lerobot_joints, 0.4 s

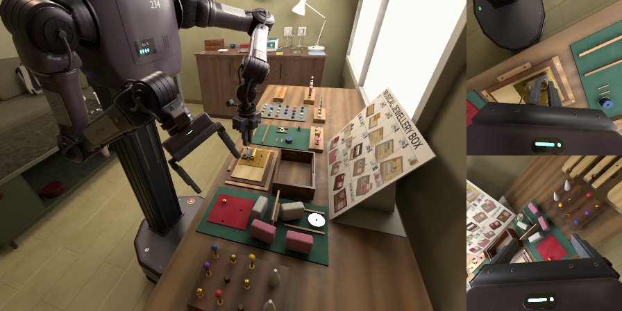R joints -16 5 -9 138 9 -88 29, 439 -182 230, 56 7 -82, -36 -88 -32, 110. L joints 72 49 -105 117 -69 -24 135, 338 178 69, 0 0 -100, 33 94 0, 14. Torso joints 781. Base. Camera 674 -489 550, -42 69 -59, 87 49 -5
{"right_j1.pos": -15.5, "right_j2.pos": 4.6, "right_j3.pos": -9.3, "right_j4.pos": 138.4, "right_j5.pos": 9.3, "right_j6.pos": -87.8, "right_j7.pos": 28.5, "right_grip.pos": 100, "left_j1.pos": 71.7, "left_j2.pos": 49.4, "left_j3.pos": -105.0, "left_j4.pos": 116.7, "left_j5.pos": -68.6, "left_j6.pos": -23.5, "left_j7.pos": 135.2, "left_grip.pos": 13, "t1.pos": 781.0, "forward.pos": 0.0, "left.pos": 0.0, "turn_left.pos": 0.0}

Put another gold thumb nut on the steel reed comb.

{"right_j1.pos": -15.5, "right_j2.pos": 4.6, "right_j3.pos": -9.3, "right_j4.pos": 138.4, "right_j5.pos": 9.3, "right_j6.pos": -87.8, "right_j7.pos": 28.6, "right_grip.pos": 100, "left_j1.pos": 72.4, "left_j2.pos": 48.8, "left_j3.pos": -107.0, "left_j4.pos": 115.9, "left_j5.pos": -66.9, "left_j6.pos": -23.5, "left_j7.pos": 134.9, "left_grip.pos": 7, "t1.pos": 780.7, "forward.pos": -0.1, "left.pos": 0.0, "turn_left.pos": 0.0}
